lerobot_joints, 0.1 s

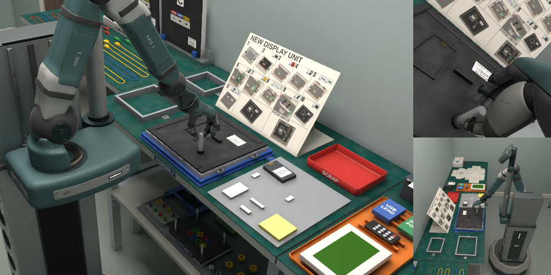R joints -85 15 136 -7 1, 80 443 96, -1 0 -100, 9 100 -1, 23, tips 15 26 124, 21 64 125, 4 65 125. Torso joints 575. Base. Camera 1090 -365 900, -66 54 -53, 61 79 4
{"j1.pos": -85.4, "j2.pos": 15.1, "j3.pos": 135.7, "j4.pos": -7.5, "j5.pos": 1.0, "grip.pos": 24, "thumb_x.pos": 14.8, "thumb_y.pos": 26.1, "thumb_z.pos": 124.3, "index_x.pos": 21.2, "index_y.pos": 63.9, "index_z.pos": 125.3, "middle_x.pos": 4.2, "middle_y.pos": 64.5, "middle_z.pos": 125.1, "t1.pos": 574.6, "forward.pos": 0.0, "left.pos": 0.0, "turn_left.pos": 0.0}

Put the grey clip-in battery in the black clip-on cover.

{"j1.pos": -85.4, "j2.pos": 13.5, "j3.pos": 135.5, "j4.pos": -5.7, "j5.pos": 1.0, "grip.pos": 26, "thumb_x.pos": 14.8, "thumb_y.pos": 27.1, "thumb_z.pos": 123.6, "index_x.pos": 21.2, "index_y.pos": 66.7, "index_z.pos": 124.7, "middle_x.pos": 4.2, "middle_y.pos": 67.1, "middle_z.pos": 125.2, "t1.pos": 574.7, "forward.pos": 0.0, "left.pos": 0.0, "turn_left.pos": 0.0}
